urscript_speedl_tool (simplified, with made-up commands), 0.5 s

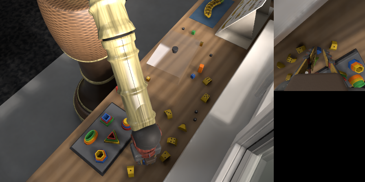R 13 866 216, 0 100 1, -94 0 -33, 30. Base. Camera 1684, -2 85 52, 100 2 0

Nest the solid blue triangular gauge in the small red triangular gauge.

speedl(in_tool([0.000, 0.000, 0.000, 0.00, 0.00, 0.00]), a=5)
rq_move(255)
set_base([0.000, 0.000, 0.000])
